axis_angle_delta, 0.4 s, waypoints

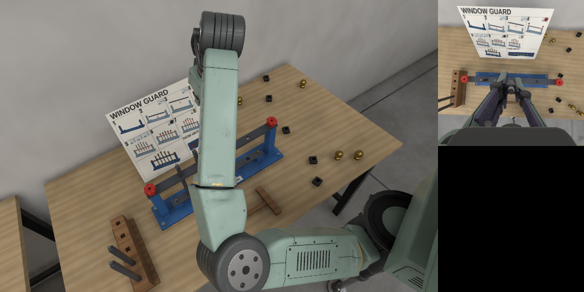R 710 -13 424, 40 -12 -91, -31 -95 -1, 12. Base. Camera 350 318 874, 43 -42 -80, -78 -62 -9

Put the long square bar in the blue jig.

position: 0.3 -0.4 -11.7; rotation: -0.25 0.23 -0.94 2.1; gripper: 0.0
base: 0.0 0.0 0.0
